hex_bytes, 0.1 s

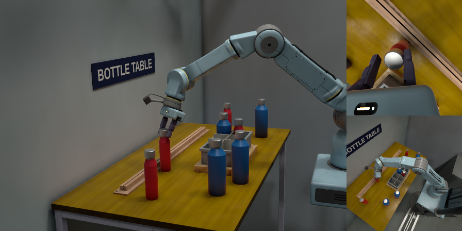R -54 372 1428, -38 90 -21, -50 0 87, 47. Base. Camera 515, -1 22 98, 100 4 0

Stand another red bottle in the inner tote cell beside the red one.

7FF8077FB800800800E8C800800800
